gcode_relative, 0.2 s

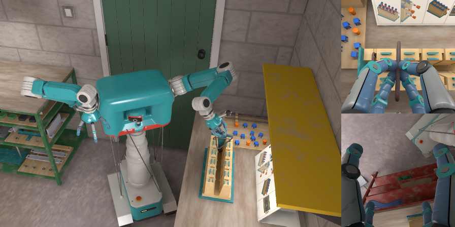R 322 -269 289, 0 0 -100, 0 100 0, 126, tips 0 -73 123, 72 0 123, 0 72 123, -72 0 123. L 484 352 231, 29 51 -81, 90 15 42, 3, tips 0 10 123, 11 0 123, 0 -6 123, -6 0 122. Base. Camera 1494 -293 1287, -74 26 -62, 33 95 1

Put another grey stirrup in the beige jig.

T2 G91 G1 X-0.1 Y-0.2 Z-1.4 A0.0 B0.0 C0.0 S0.0
T2 M100 (middle) 0.0 0.3 -0.9
